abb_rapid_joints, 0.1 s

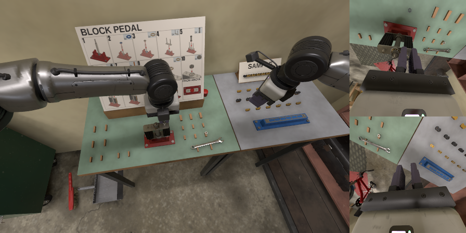R joints 100 65 -95 115 94 -82 8, 480 -317 203, 13 12 -98, 66 -75 0, 17. L joints 105 13 -109 98 103 -73 80, 485 -10 156, 0 0 -100, 0 -100 0, 9. Torso joints 272. Base. Head -8 60. Camera 226 -10 604, 49 -7 -87, -14 -99 0
T_ROB_R: MoveAbsJ [100.0,65.5,-95.0,114.6,94.2,-82.0,7.5], vmax, fine, tool0;
T_ROB_R: g_MoveTo 17.3;
T_ROB_L: MoveAbsJ [105.5,13.4,-109.5,97.9,103.4,-73.0,80.1], vmax, fine, tool0;
T_ROB_L: g_MoveTo 9.3;
Set_torso [271.7];
Set_base [0.0,0.0,0.0];
Set_head [-8.3,60.1];

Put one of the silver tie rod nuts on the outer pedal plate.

T_ROB_L: MoveAbsJ [105.2,13.3,-109.6,97.8,103.1,-72.9,79.5], vmax, fine, tool0;
T_ROB_L: g_MoveTo 6.7;
